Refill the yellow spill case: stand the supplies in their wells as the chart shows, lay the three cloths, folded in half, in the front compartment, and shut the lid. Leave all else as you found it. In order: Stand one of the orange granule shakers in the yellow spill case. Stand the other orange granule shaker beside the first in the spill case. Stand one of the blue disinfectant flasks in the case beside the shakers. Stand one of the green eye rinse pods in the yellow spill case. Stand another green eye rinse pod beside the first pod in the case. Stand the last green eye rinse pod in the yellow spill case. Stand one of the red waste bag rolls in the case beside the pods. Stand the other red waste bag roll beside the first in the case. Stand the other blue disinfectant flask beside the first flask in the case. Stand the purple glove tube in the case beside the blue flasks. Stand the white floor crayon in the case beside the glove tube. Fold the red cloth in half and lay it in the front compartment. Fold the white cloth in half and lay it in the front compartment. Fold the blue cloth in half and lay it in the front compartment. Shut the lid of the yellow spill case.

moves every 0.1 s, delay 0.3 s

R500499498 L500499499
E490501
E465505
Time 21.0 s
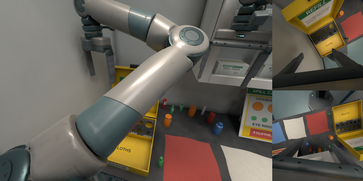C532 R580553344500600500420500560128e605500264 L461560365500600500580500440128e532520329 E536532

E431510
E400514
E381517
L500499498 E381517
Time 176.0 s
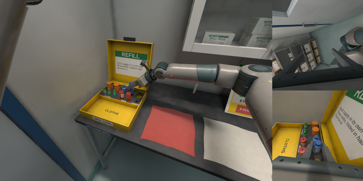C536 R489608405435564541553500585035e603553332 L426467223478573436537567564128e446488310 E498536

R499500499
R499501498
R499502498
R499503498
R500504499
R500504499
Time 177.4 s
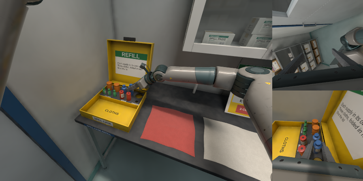C536 R488613405435564541553500585035e603555332 L426467223478573436537567564128e446488310 E498536

R500507499
R500506499
R500506499
R499505499
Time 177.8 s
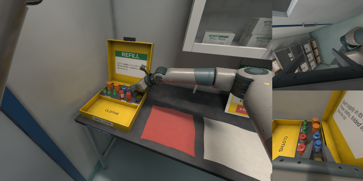C536 R488615405435564541553500585035e603557332 L426467223478573436537567564128e446488310 E498536

R499504499
hold
R500502498
hold
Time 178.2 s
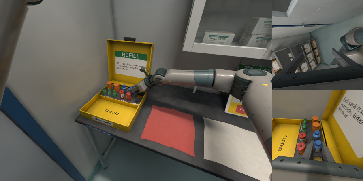C536 R488617405435564541553500585035e603558332 L426467223478573436537567564128e446488310 E498536

hold
R500499499
hold
hold
hold
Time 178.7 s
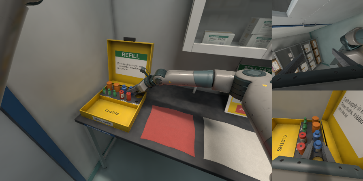C536 R488618405435564541553499585035e603558333 L426468223478573436537567564128e446488311 E498536

hold
hold
R500499499500500500510
R500499498500500500508
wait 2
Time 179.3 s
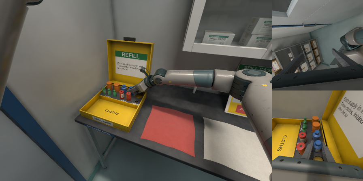C536 R488617405435564541553500585035e603558333 L426467223478573436537567564128e446488310 E498536

R499499499
hold
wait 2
R501495498
R503491496
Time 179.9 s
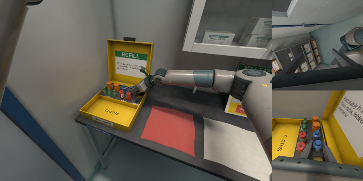C536 R488618405435564541553500585043e603558333 L426467223478573436537567564128e446488310 E498536

R506485495
R508480493
R512476492
R517474490500500500507
R525477487
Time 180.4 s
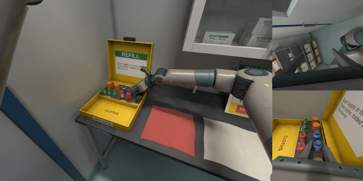C536 R489616405435564541553500585043e604557332 L426467223478573436537567564128e446488310 E498536

R533482484500501501510
R542488481501501501500e540495476
R547493480501502501508e542497473
R550497480501501501500
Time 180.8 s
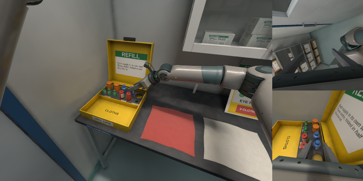C536 R495608402435564541553500585058e612553328 L426467223478573436537567564128e446488310 E498536

R549500483501501502500
R547504493501501502500
R543508505501500503500
R539512519502500503500
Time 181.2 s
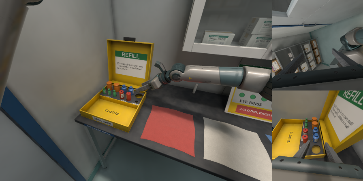C536 R510606396435563543555499584066e625552319 L426467223478573436537567564128e446488310 E498536

R536515529502499503503
R533515536502499503500
R531515540502499503500
R527514544502499503500
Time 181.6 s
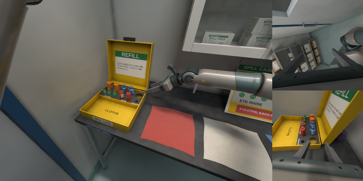C536 R522608397433560544555500583066e632556313 L426467223478573436537567564128e446488311 E498536

R522512547
R517510550
R512508551
R507507551501500500500
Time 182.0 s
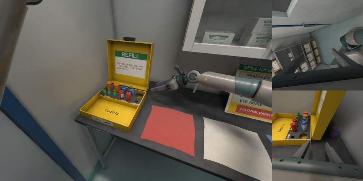C536 R532613409431557544554500584069e632565313 L426467223478573436537567564128e445488310 E498536

R501505550
R489504546501500500500
R477501542
R466500537
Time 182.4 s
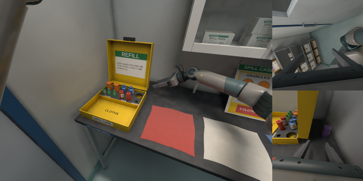C536 R537616427430556544553501585069e620573322 L426467223478573436537567564128e446488310 E498536

R461500534
R460499530
R463499526
R468499520
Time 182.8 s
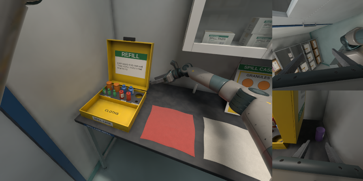C536 R531617440429556543552501585069e603575331 L426467223478573436537567564128e446488310 E498536

R473499516
R478499512
R483499508
hold
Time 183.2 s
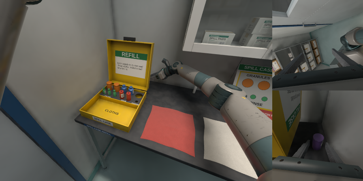C536 R521618448429556544553500585069e590575336 L426467223478573436537567564128e446488310 E498536

R495499501
hold
hold
hold
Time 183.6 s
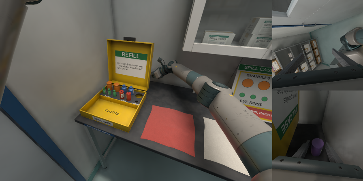C536 R515618452429556544553500585069e580574339 L426467223478573436537567564128e446488310 E498536

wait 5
R500499497500500500496
hold
hold
R500498498500500500496
